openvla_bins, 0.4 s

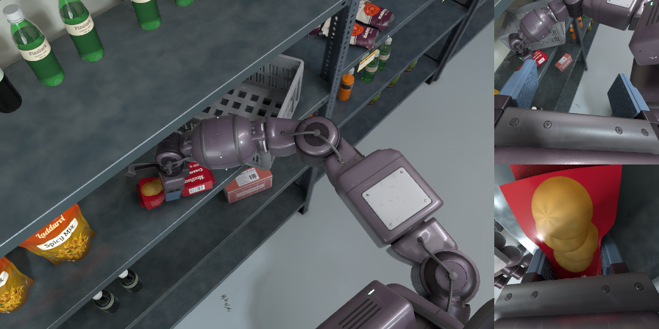R -213 62 1120, -17 57 81, -36 -80 48, 50. L -31 270 541, 36 -58 73, 81 58 6, 94. Camera 1415, -2 -52 -86

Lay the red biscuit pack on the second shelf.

129 120 113 128 126 129 112 128 128 128 128 128 128 255
